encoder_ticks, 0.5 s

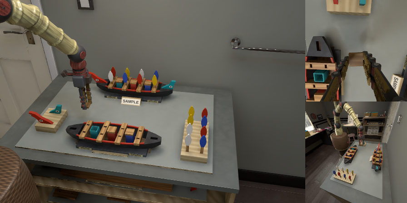R joints 21 20 33 86 1 40 64, 578 -205 141, 0 1 -100, 100 7 0, 38. Torso joints 318. Base. Camera -464 -735 966, 79 14 -59, 17 -99 -1
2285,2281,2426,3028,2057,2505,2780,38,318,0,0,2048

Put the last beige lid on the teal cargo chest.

2400,2203,2460,3122,2048,2459,2713,30,318,0,0,2048
